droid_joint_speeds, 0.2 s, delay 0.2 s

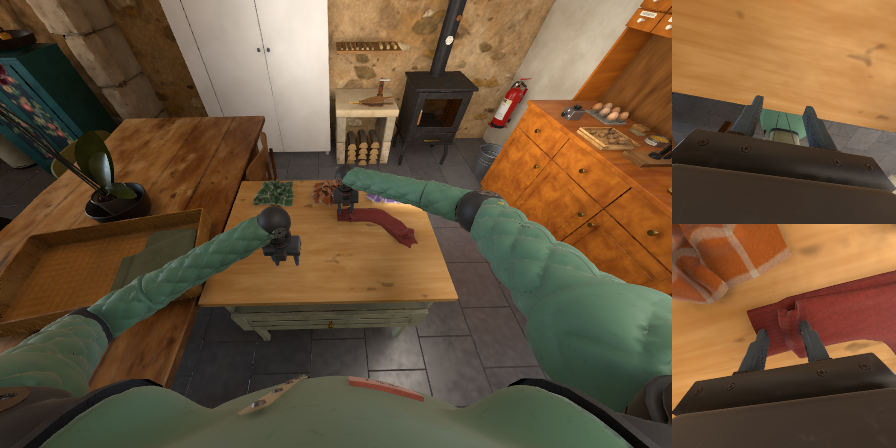R joints 63 19 -87 66 67 -76 49, 884 -46 806, 0 -4 -100, 1 -100 4, 44. L joints 26 42 -50 126 48 -103 62, 542 167 922, 0 0 -100, 1 -100 0, 56. Torso joints 854. Base. Head 0 50. Camera 142 2 1608, 64 0 -77, 0 -100 0

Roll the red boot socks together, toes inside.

[0.00, 0.01, 0.00, 0.01, 0.00, 0.00, 0.01, 0.60, 0.00, 0.00, 0.00, 0.00, 0.00, 0.00, 0.00, 0.49, 0.000, 0.000, 0.000, 0.00, 0.00, 0.00]
